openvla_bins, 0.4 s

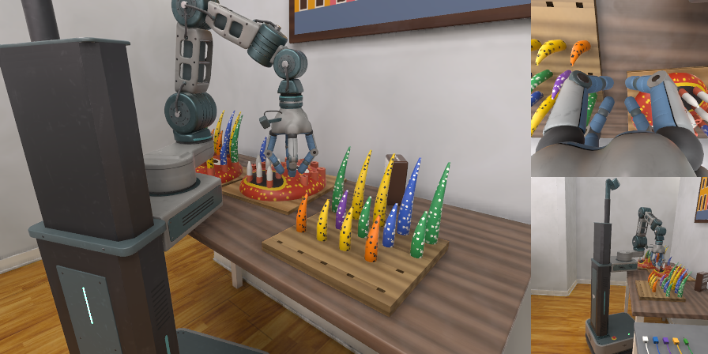R 69 -25 853, 3 95 32, -1 -32 95, 35, tips 0 -27 157, 27 0 157, 0 27 158, -27 0 157. Base. Camera 1203, -3 -95 -32

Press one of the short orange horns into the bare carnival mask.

142 160 69 128 131 128 56 128 128 128 128 128 128 128 128 128 128 128 128 128 128 128
